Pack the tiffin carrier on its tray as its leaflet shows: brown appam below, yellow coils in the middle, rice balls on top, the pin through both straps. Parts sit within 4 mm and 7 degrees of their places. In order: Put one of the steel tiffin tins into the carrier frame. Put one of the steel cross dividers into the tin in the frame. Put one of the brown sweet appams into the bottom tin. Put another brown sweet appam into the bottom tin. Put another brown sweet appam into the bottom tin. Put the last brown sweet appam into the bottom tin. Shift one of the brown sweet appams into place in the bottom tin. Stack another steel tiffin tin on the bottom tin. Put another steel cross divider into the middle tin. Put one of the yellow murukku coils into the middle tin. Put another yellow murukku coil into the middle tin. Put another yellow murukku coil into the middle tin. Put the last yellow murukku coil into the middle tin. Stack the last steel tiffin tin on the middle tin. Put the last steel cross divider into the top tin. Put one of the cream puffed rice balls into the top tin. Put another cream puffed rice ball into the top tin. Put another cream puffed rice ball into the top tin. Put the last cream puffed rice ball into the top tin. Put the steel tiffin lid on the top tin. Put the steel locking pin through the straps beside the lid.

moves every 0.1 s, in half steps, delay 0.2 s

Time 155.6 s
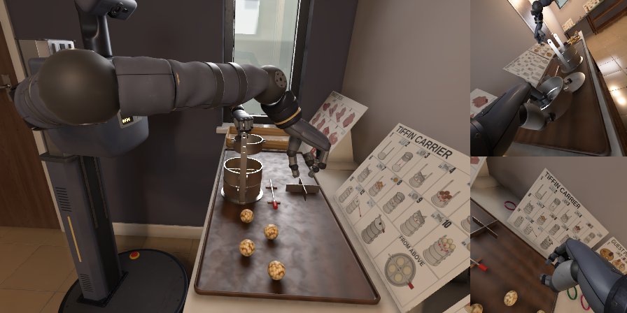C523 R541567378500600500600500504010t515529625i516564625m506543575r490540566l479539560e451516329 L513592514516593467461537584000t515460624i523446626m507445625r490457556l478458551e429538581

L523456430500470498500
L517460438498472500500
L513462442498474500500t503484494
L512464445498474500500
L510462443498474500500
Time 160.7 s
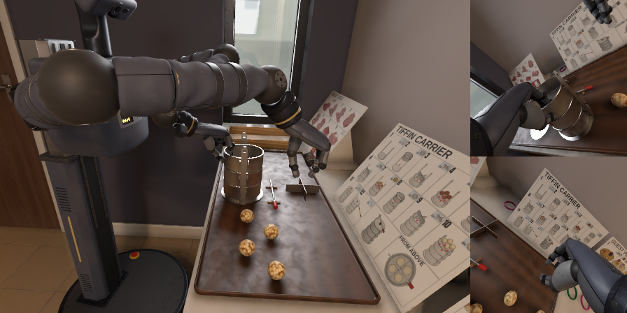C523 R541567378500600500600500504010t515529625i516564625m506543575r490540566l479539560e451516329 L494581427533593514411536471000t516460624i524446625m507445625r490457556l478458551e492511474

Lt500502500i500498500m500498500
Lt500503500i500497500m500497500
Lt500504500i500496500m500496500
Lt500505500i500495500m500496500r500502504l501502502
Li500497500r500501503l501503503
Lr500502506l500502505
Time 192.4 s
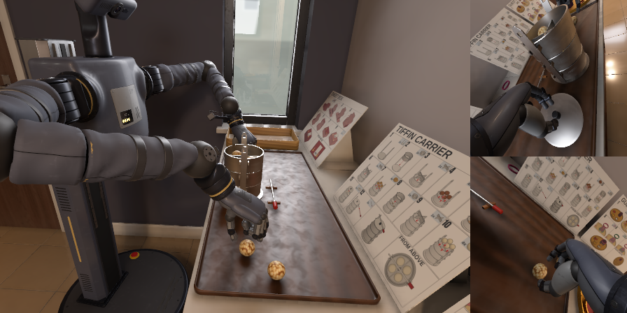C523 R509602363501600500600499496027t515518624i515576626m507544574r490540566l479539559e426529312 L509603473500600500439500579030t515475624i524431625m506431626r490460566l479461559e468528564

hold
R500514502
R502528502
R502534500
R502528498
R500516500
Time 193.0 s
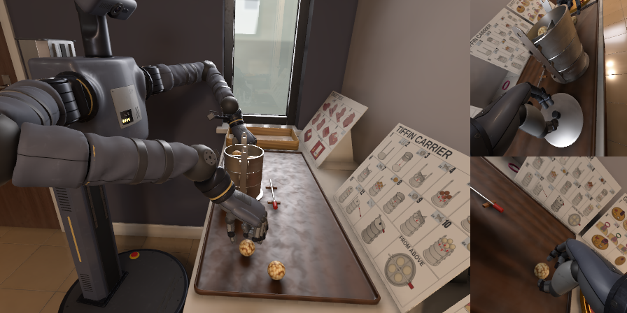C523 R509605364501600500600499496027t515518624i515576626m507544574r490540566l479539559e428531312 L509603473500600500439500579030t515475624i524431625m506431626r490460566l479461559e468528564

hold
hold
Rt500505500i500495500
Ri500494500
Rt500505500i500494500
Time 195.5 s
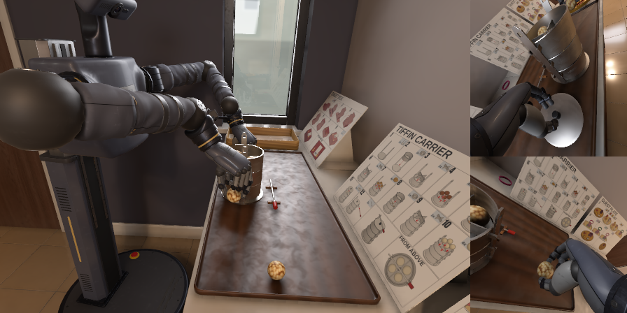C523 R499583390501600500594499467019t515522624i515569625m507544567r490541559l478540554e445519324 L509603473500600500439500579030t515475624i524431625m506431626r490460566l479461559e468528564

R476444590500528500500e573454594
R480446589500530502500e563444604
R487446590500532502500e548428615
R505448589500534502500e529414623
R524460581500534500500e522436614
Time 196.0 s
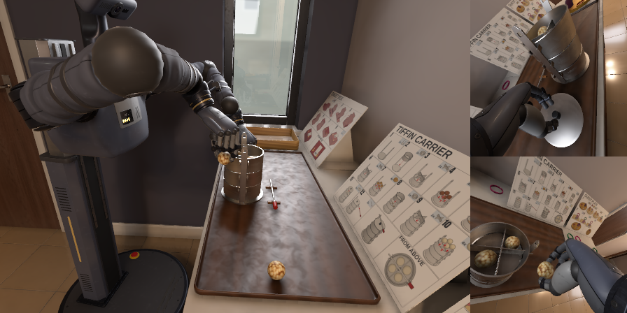C523 R494568414501600500582499443019t515522624i515569625m507544567r490541559l478540554e463505350 L509604473500600500439500579030t515475624i524431625m506431626r490460566l479461559e468528564

R541500553500528500500
R550542525500518500500
R538558505500510500500t499506499i501494499r500501499
R516552499
R500538500
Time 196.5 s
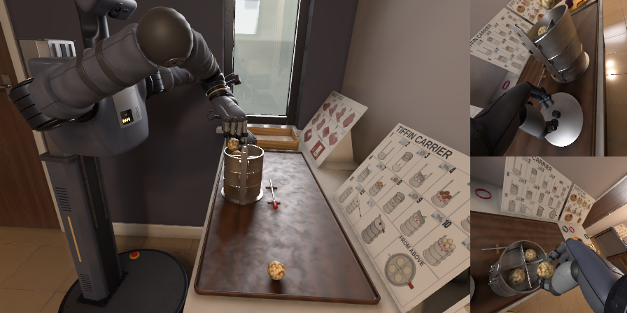C523 R503571426500600499567499426019t515522624i515569625m507544567r490541559l478540554e470502370 L509604473500600500439500579030t515475624i524431625m506431626r490460566l479461559e468528564

R496526501
hold
hold
hold
R500500500
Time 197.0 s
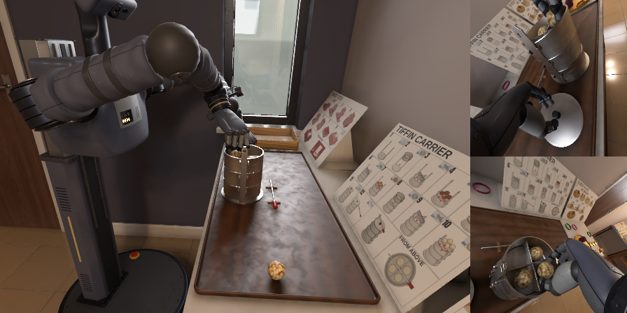C523 R503577426501600499567499426019t514523624i515569625m507544567r490542559l478540554e471505370 L509603473500600500439500579030t515475624i524431625m506431626r490460566l479461559e468528564

R500500500
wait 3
R500498500t501505499i501495499
Rt500502500i500498500
R500498500t500499500i500501500
Rt500498500i500502500
Rt500497500i500503500
Rt500498500i500502500
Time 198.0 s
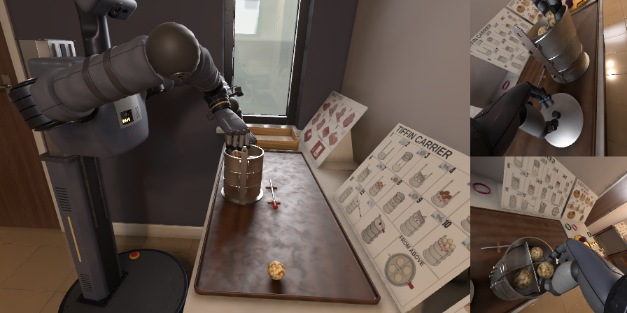C523 R503576427501600499567499426020t514521624i515570626m507544567r490542559l478540554e471505370 L509603473500600500439500579030t515475624i524431625m506431626r490460566l479461559e468528564

Rt501500500i500502500m500500502r500500502l500500502
Rm500500505r500498503l500499504
Ri500501500m500500506r500498504
Rr500498503l501499503
Rm500500503r500500502
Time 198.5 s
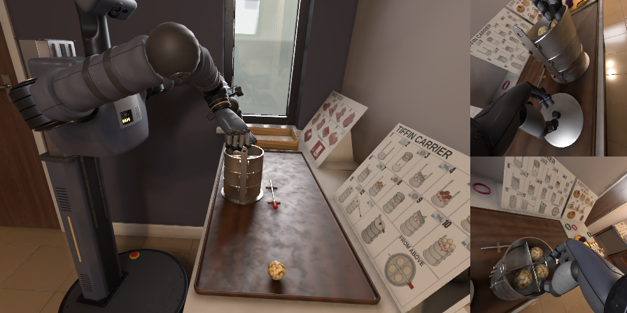C523 R503576427501600499567499426023t515520624i515573626m507544570r490540561l478539557e471505370 L509603473500600500439500579030t515475624i524431625m506431626r490460566l479461559e468528564

Rr500500502
Rl500500501
Rr500500502
Rr500501501
R500494500
R500470500
R500440498t500497500i500503500e484466493
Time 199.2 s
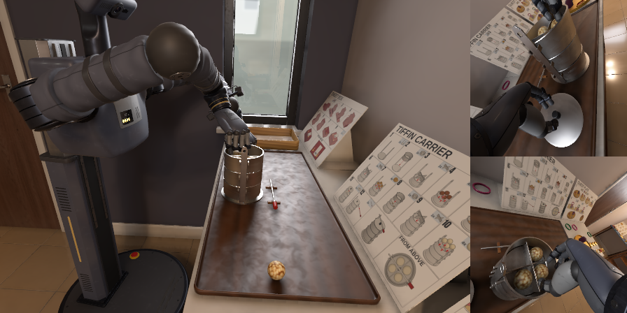C523 R503576427501600499567499426023t515520624i515574626m507543574r490540566l479539560e471505370 L509603473500600500439500579030t515475624i524431625m506431626r490460566l479461559e468528564

R502420489e475454484
R505416475502500500500i500502500
R512446445
R521486417502500498500
R524518402502500498500
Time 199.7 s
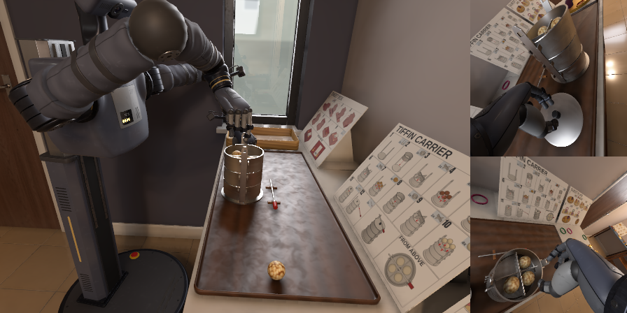C523 R504559421501600500567499426027t515517624i515576626m507544574r490540566l479539560e465496363 L509603474500600500439500579030t515475624i524431625m506431626r490460566l479461559e468528564

R524534402504500497500e470524418
R523542408e469526424
R522546410501500496500e468532431
R522546410501500496500e465534433
R521546408502500498500e462534438
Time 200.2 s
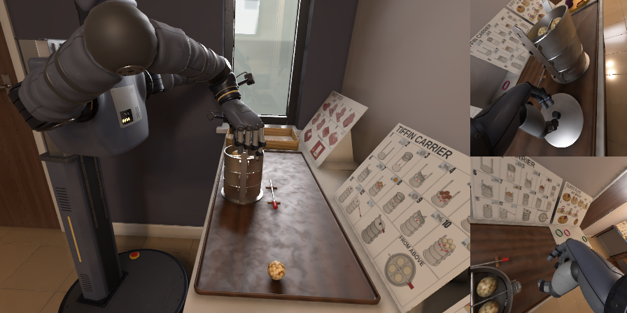C523 R511567395503600502567499426027t515517624i515576626m507544574r490540566l479539560e457503342 L509603473500600500439500579030t515475624i524431625m506431626r490460566l479461559e468528564

R521546408502500498500e461534442
R522546410502500498500e461536446
R522546410502500498500e462534452
R522548410503500495500e461534457
R522552412e462534460
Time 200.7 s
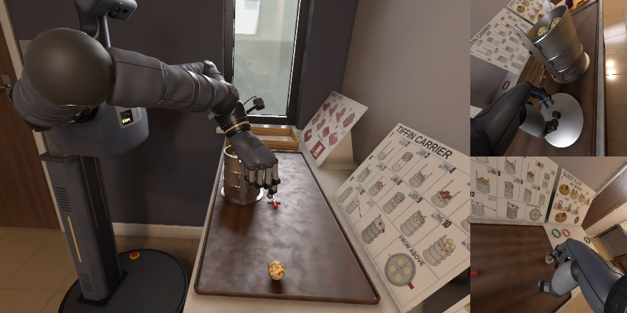C523 R517579371505600504568500426027t515517624i515576626m507544574r490540566l479539560e447512327 L509603473500600500439500579030t515475624i524431625m506431626r490460566l479461559e468528564

R521556417502500498500e470536469
R518562425502500498500e477538476
R516566436e487536484
R511558459e494528491
R504544479500500498500e502520498
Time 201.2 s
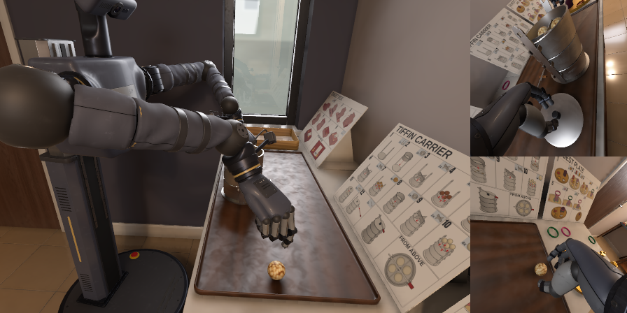C523 R522595350507600506568500426027t515517624i515576626m507544574r490540566l479539560e440522319 L509603473500600500439500579030t515475624i524431625m506431626r490460566l479461559e468528564

R501524494e502510500
Re500502500
hold
R500498500
hold
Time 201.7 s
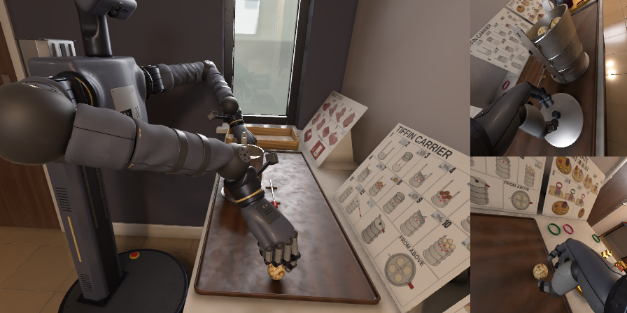C523 R523602347508599506568499427027t515517624i515576626m507544574r490540566l479539560e440525319 L509604473500600500439500579030t515475624i524431625m506431626r490460566l479461559e468528564

R500500500
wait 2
R500514500
R502530500
R502534500
R502528500
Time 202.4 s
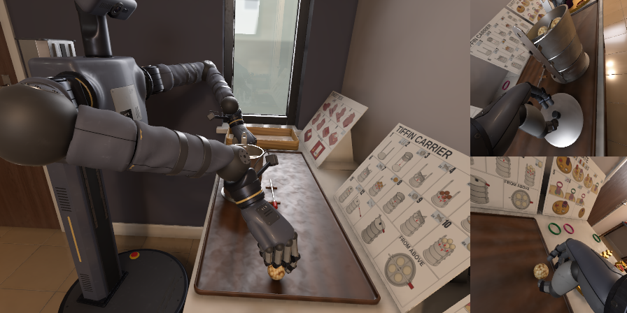C523 R523605347508600506568499426027t515517624i515576626m507544574r490540566l479539560e441526320 L509603473500600500439500579030t515475624i524431625m506431626r490460566l479461559e468528564

R500516502
hold
hold
Rt500504500i500495500
Rt500505500i500494500
Rt500505500i500494500
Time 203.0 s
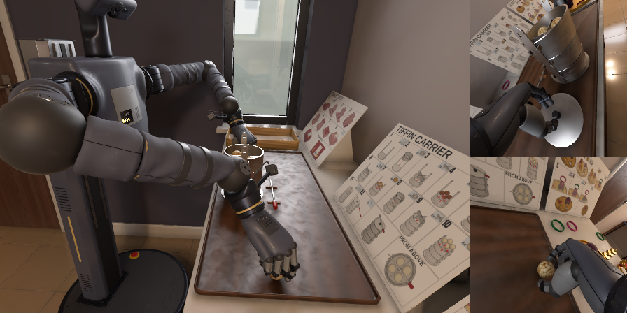C523 R524609347508599506568499426027t515518624i515576626m507544574r490540566l479539560e442528320 L509603473500600500439500579030t515475624i524431625m506431626r490460566l479461559e468528564

Rt500504500i500494500
Rt501500500i500497499
Rt501505499i501494498m500500498r500500499l500500499
Rm500500497r500500497l501500497
Rt500507499m500500497
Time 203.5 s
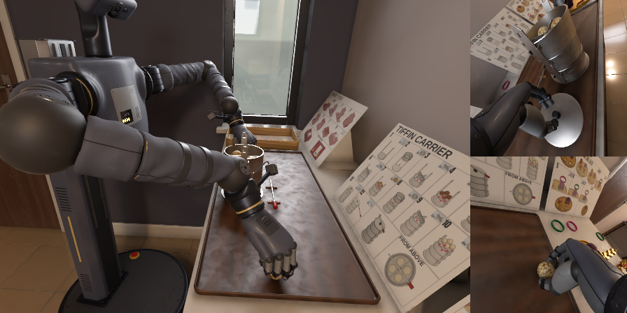C523 R524608347508599506568499426021t515521624i515570625m507544574r490540566l479539560e442528320 L509603473500600500439500579030t515475624i524431625m506431626r490460566l479461559e468528564

Rt500506499m500500497r500500497l501500497
Rm500500497r500500497
Rm500500497l500501498
R500496500
R500484500m500500498r499501499l500501499
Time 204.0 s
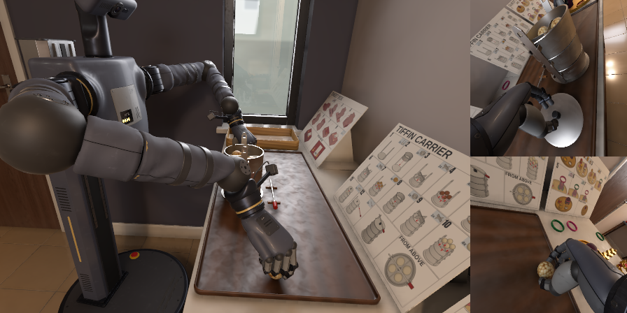C523 R524608347508599506568499426019t515522624i515570625m507544569r491540561l479539555e442528320 L509603473500600500439500579030t515475624i524431625m506431626r490460566l479461559e468528564

R500468500
R501444506e491470498
R503424514e494464501
R508416533e506460511
R514420554e523464522
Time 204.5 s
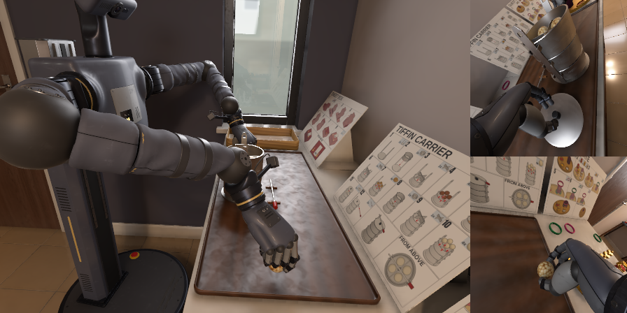C523 R524599348508599506568499426019t515522624i515570625m507544567r490541560l479540554e440523320 L509603473500600500439500579030t515475624i524431625m506431626r490460566l479461559e468528564

R522434575500500500500e539466535
R525452589e552472547
R525464597e558476556
R521472600e556478561
R515472601e553480563
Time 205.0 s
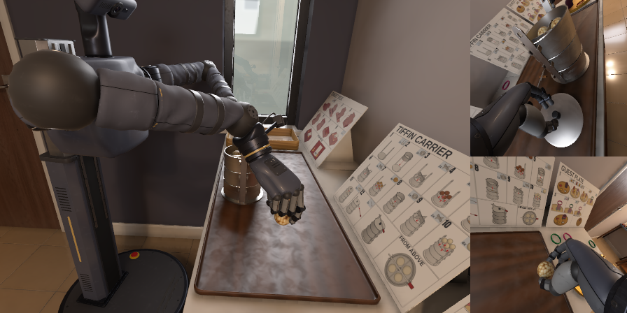C523 R529582366508599506568499426019t515522624i515570625m507544566r490541560l479540554e451515330 L509603473500600500439500579030t515475624i524431625m506431626r490460566l479461559e468528564

R507472602e549482566
R501472602e543482565
R495472601e537482564
R487470600e533482565
R478472600e529482566
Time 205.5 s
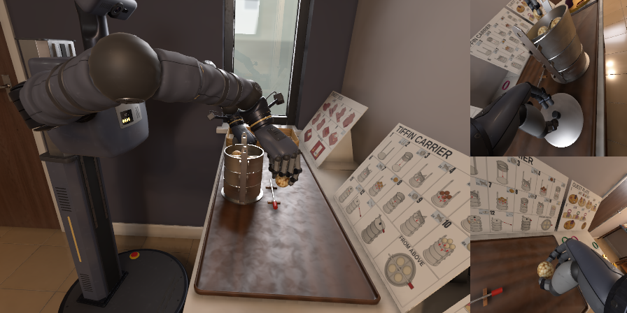C523 R531575393508599506568499426019t515522624i515570625m507544566r490541560l479540554e463509347 L509603473500600500439500579030t515475624i524431625m506431626r490460566l479461559e468528564

R470472597e525480565
R465474596e521482565
R461476593e517482566
R456484592e515486568
R457504586
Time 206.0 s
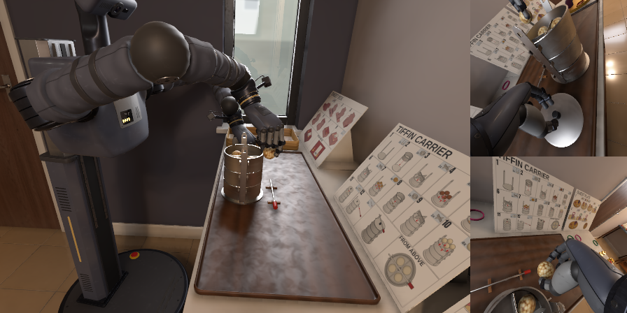C523 R524567420508599506568499426019t515522624i515570625m507544566r490541560l479540554e469504365 L509604473500600500439500579030t515475624i524431625m506431626r490460566l479461559e468528564

R463526574
R476540545
R491544518
R498536502
R500524498
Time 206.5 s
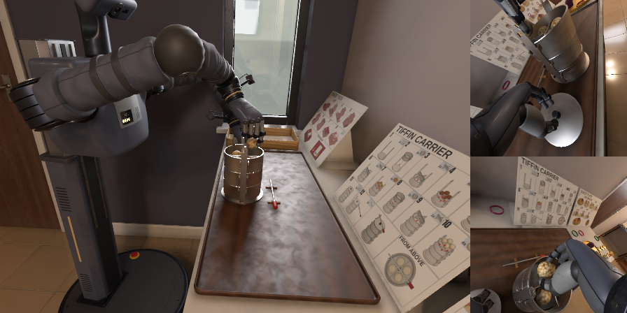C523 R515572438508599506568499426019t515522624i515570625m507544566r490541560l479540554e473507378 L509603474500600500439500579030t515475624i524431625m506431626r490460566l479461559e468528564

R498512500
hold
R500500500
hold
hold
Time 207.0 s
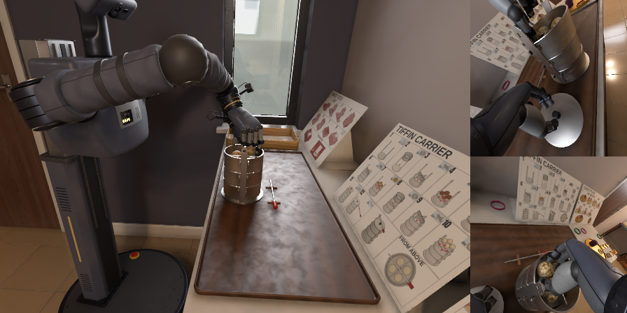C523 R515577438508599506568499426019t515522624i515570625m507544566r490541560l479540554e474509378 L509603474500600500439500579030t515475624i524431625m506431626r490460566l479461559e468528564

hold
R502498498
hold
R502498498
Rt501504500i500496500r500501499
Rt500501500i500499500
Rt500499500i500501500r500499500
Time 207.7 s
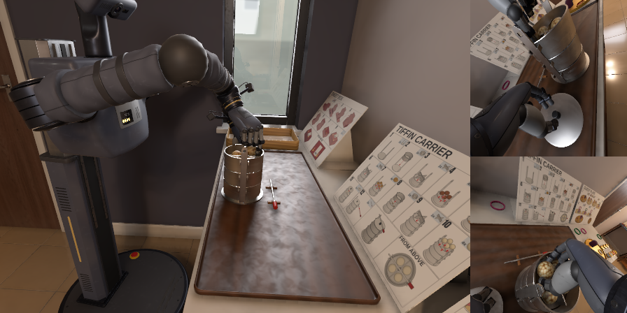C523 R515576438508599506568499426019t515522624i515570625m507544566r490541560l479540554e474509378 L509603473500600500439500579030t515475624i524431625m506431626r490460566l479461559e468528564

Rt500498500i500502500r500499501
Rt500498500
hold
Ri500502500m500500503r500500502l500500502
Rm500500505l500500503
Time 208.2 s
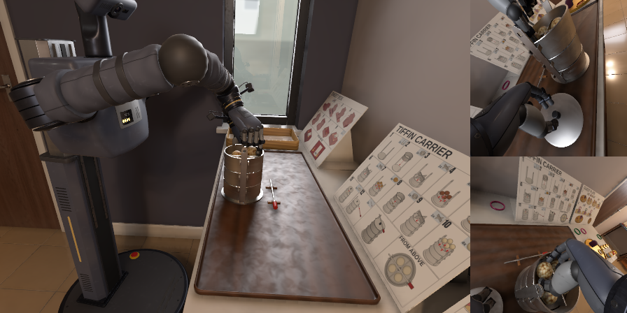C523 R515576438508599506568499426023t515520624i515572625m507544566r490540560l479540554e474509378 L509603473500600500439500579030t515475624i524431625m506431626r490460566l479461559e468528564

Ri500502500m499500506r500500502
Rr500500502l500500502
Rm500500503r500500502l500500502
Rr500500502
Rm500500501r500500502
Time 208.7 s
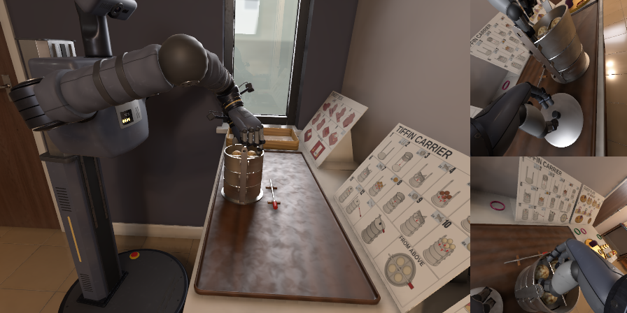C523 R515576438508599506568499426024t515519624i515574625m506543573r490540563l478540558e474509378 L509603473500600500439500579030t515475624i524431625m506431626r490460566l479461559e468528564

Rr500500502l501499501
hold
R500496498 L500502500
R502470491500498500500 L500512500
R510444480500496500500e486466478 L500522500
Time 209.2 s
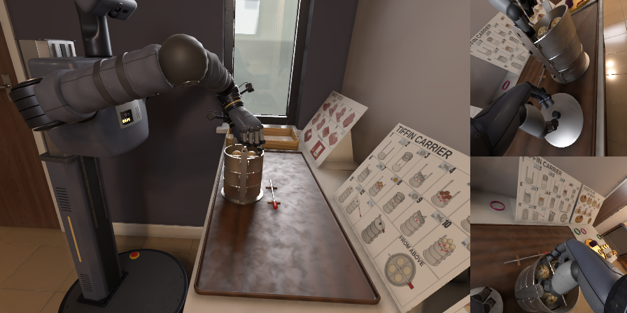C523 R515576438508599506568499426024t515519624i515574625m506543574r490540566l479539559e474509378 L509603473500600500439500579030t515475624i524431625m506431626r490460566l479461559e468528564

R527442452498488502500e479466453 L500526500
R545460424496480503500e476482429 L498522498t500495500i500505500m500505500
R554480408494474503500e474498419 L500512498t500494500m500506500
R557494404494474503500e475508421 Lt500494500i500506500m500506500
R555502404495474505500e476514425 Lt500495500i500506500m500506500
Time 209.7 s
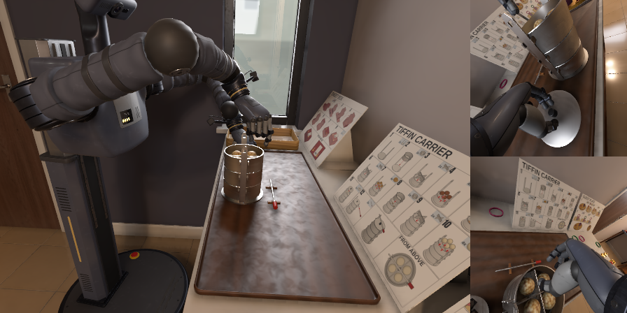C523 R522565426506600505575499434024t515519624i515574625m506543574r490540566l479539559e469504364 L509609474500600500439500579025t515473624i524433626m506433626r490460566l479461559e469531563

R553506406495474505500e475518432 Lt500496500i500506500m500506500
R553508406496474503500e476522439 Lt499496500i500506500m500506500
R552510411496476503500e476518448 Lt499500500i500506500m500501499
R541506427496480501500 Lt500495498i499503499m500503498
R527504450496486501500 Lt501486495i498505497m500506496r500500498l500499498
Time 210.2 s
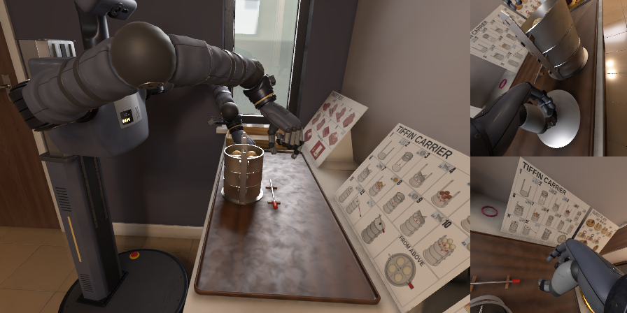C523 R537566400501600502589500454024t515519624i515574625m506543574r490540566l479539559e462508347 L509609473500600500439500579012t515468625i524442626m506441626r490460566l479461559e469531563

R514502477498492500500 Lt502483494i498505497m500507497r500500497l501500497
R505500493 Lr500500497l501500497
Lt501486496i499507498r500500497l501499498
Lr500500497l501500498
Lr500500497l500500498
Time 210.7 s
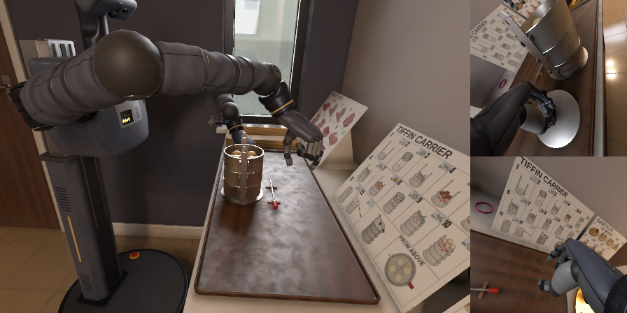C523 R542567391500600500593500463024t515519624i515574625m506543574r490540566l479539559e461510343 L509609474500600500439500579009t516466624i524442625m506442625r490460563l479461556e469531563

hold
Lr500499497l500500498
hold
Lr500499498l500499498
hold
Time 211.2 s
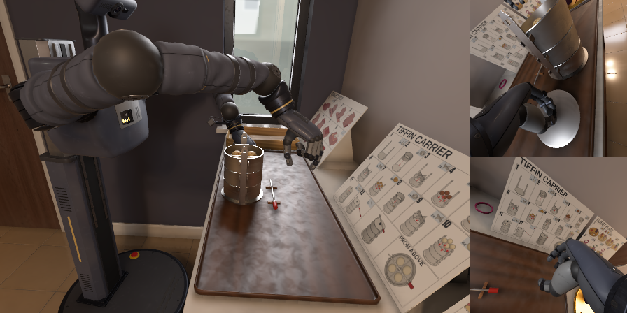C523 R542567391500600500593500463024t515519624i515574625m506543574r490540566l479539559e461510343 L509609473500600500439500579009t515466624i524442625m506441625r490459558l479460553e469531563

L500498500r499499498
L500484500
L500466500r500499499l500499499
L498440500
L498416498
L498400498t502484495i498508497m500509497r499499500
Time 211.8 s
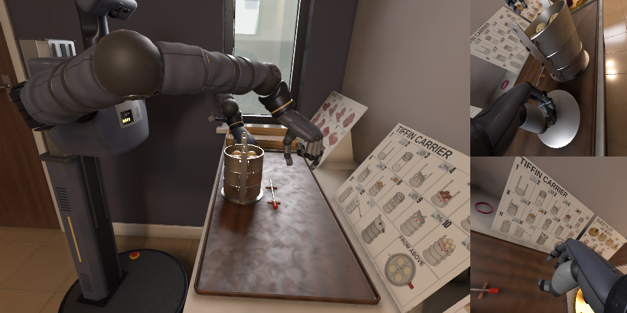C523 R542567391500600500593500463024t515519624i515574625m506543574r490540566l479539559e461510343 L509602474500600500439500579009t515466624i524442625m506441625r490458556l478459551e467528564

L495394497t502482493i498509496m500509496
R500500500 L493392495500498500500t502480492i498510496m499511495e483462507
L491392494e488460500
L486392490500498502500e491462498
L481394487500496502500t502481493e495462495
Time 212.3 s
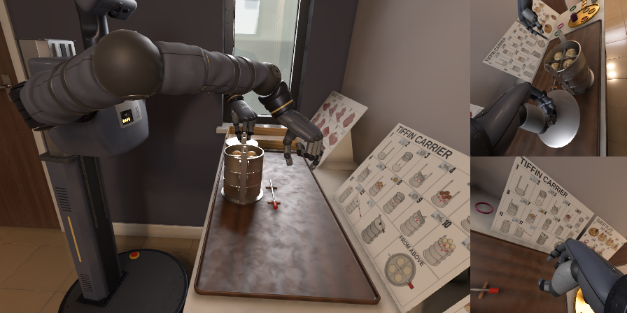C523 R542567391500600500593500463024t515519624i515574625m506543574r490540566l479539559e461510343 L508574473501600500438501579008t516465624i524443625m506442626r489457556l478458551e463519566

L475396484500494500500e496458491
L465400478500494500500
L449414467500492500500
L439426457500488500500
L437432447500484502500
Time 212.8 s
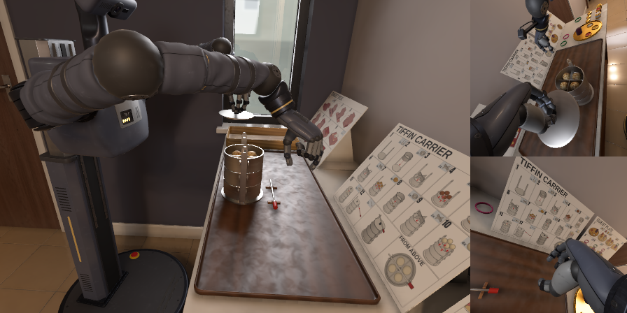C523 R542567391500600500593500463024t515519624i515574625m506543574r490540566l479539559e461510343 L499547467500600499434501575008t516465624i524443625m505442626r489457556l478458551e462508563

L445432437500480502500e512416443
L468430431500478500500e512410426
L494428426500478500500e513416418
L525430428500480500500e516432415
L548434432500480500500e517446417
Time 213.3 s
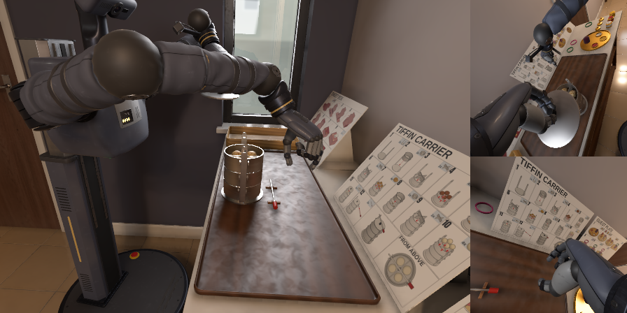C523 R542567391500600500593500463024t515519624i515574625m506543574r490540566l479539559e461510343 L488529451500600500422501562008t516465624i524443625m505442626r489457556l478458551e465487547

L566440439500482500500e518460421
L571450446500484500500e519472427
L567482455498486500500e521488439
L556520463498488498500
L533564481
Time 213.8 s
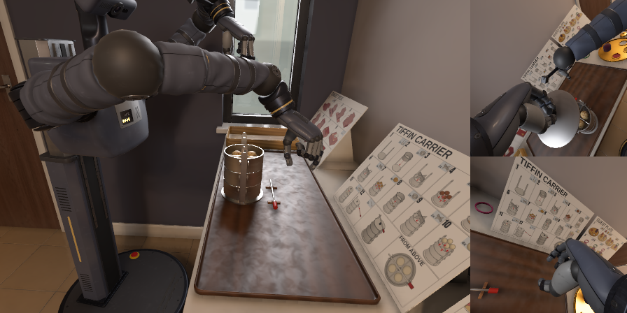C523 R542567391500600500593500463024t515519624i515574625m506543574r490540566l479539559e461510343 L504515435499600500413500549008t516465624i524443625m505442626r489457556l478458551e470477527

L511592496
L500608502500500500500e521524504
L498608502e520522500
L498606500e524526496
L498600498e527530493
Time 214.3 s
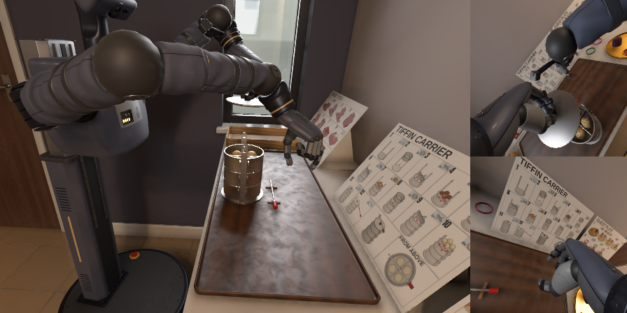C523 R542567391500600500593500463024t515519624i515574625m506543574r490540566l479539559e461510343 L509539432500600500411500546008t516465624i524443625m505442626r489457556l478458551e477483524

L498580498e523524492
L500556500e515518493
L500528502
L498508500
hold
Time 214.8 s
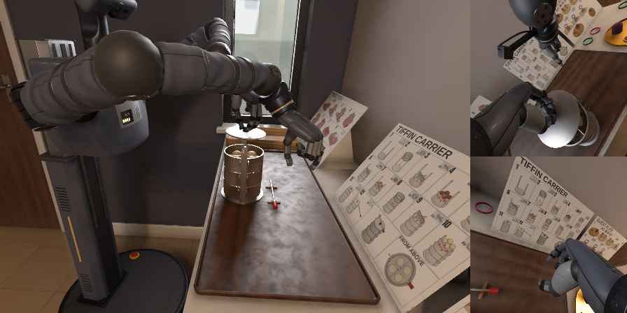C523 R542567391500600500593500463024t515519624i515574625m506543574r490540566l479539559e461510343 L509558432500600500411500546008t516465624i524443625m505442626r489457556l478458551e482489522

hold
hold
L498506500501500494500
L494514501502500487500t501481493i497510496
L494534501500500490500
L496550499
